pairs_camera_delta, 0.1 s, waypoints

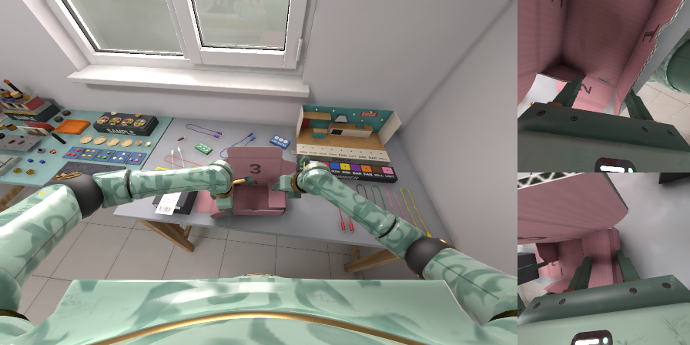R 85 63 669, -37 22 90, 93 14 35, 46. L -109 111 654, 1 48 88, 10 87 -48, 75. Base. Head 0 54. Camera 652, 0 -58 -81

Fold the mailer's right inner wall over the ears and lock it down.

R: position x=-1 y=+0 z=+1 grip=-1 | L: position x=+0 y=-2 z=+1 rotation rx=-0.3 ry=+0.0 rz=+0.1 grip=-1 | base forward=+0 left=+0 turn_left=+0.0 | head pan=+0.1 tilt=+0.0
